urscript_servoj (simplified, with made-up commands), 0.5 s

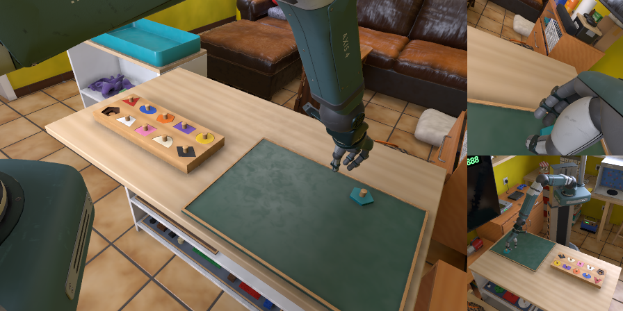R joints 67 64 83 -5 13, 340 -601 86, 14 4 -99, 22 -98 -1, 24, tips 15 27 124, 23 66 125, 6 66 125. Torso joints 729. Base. Camera -133 -208 559, 74 -18 -64, -20 -98 5
servoj([1.1689, 1.1136, 1.4563, -0.0818, 0.2324])
rq_move(193)
set_thumb([0.015, 0.027, 0.124])
set_index([0.023, 0.066, 0.125])
set_middle([0.006, 0.066, 0.125])
set_torso([0.729])
set_base([0.000, 0.000, 0.0000])

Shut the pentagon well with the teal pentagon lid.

servoj([1.2577, 1.2291, 1.2829, -0.0338, 0.2534])
rq_move(192)
set_thumb([0.015, 0.028, 0.125])
set_index([0.024, 0.066, 0.126])
set_base([0.000, 0.000, 0.0004])
